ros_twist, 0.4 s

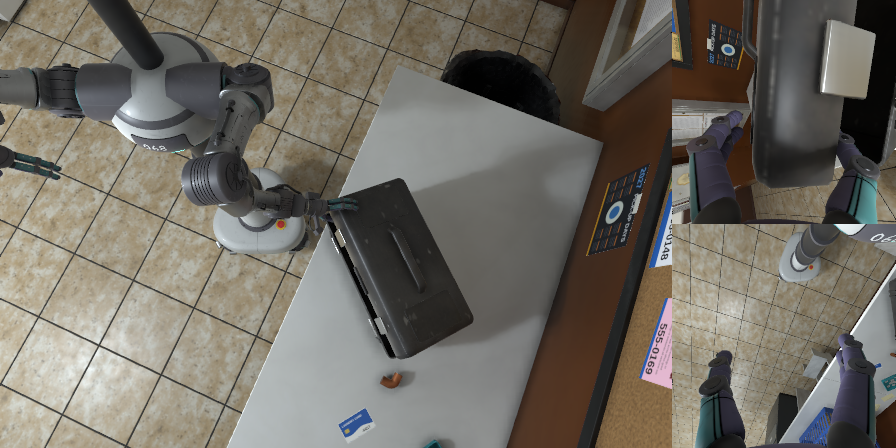R 225 -170 1445, 0 0 -100, 0 100 0, 83, tips 0 -50 96, 8 49 97, -8 49 97. L 225 375 1142, 0 85 -52, 23 -51 -83, 69, tips 0 41 96, 8 -39 97, -8 -39 97. Camera 471 358 2135, -21 0 -98, 1 100 -1

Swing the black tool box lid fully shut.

right_twist: {linear: {x: 0.000, y: 0.000, z: 0.000}, angular: {x: 0.00, y: 0.00, z: 0.00}}
right_gripper: {position: 0.083}
right_thumb: {thumb_x: 0.000, thumb_y: 0.000, thumb_z: 0.000}
right_index: {index_x: 0.000, index_y: 0.000, index_z: 0.000}
right_middle: {middle_x: 0.000, middle_y: 0.000, middle_z: 0.000}
left_twist: {linear: {x: 0.002, y: -0.005, z: -0.027}, angular: {x: 0.00, y: 0.00, z: 0.00}}
left_gripper: {position: 0.071}
left_thumb: {thumb_x: 0.000, thumb_y: 0.007, thumb_z: 0.001}
left_index: {index_x: 0.000, index_y: -0.009, index_z: 0.000}
left_middle: {middle_x: 0.000, middle_y: -0.011, middle_z: 0.001}
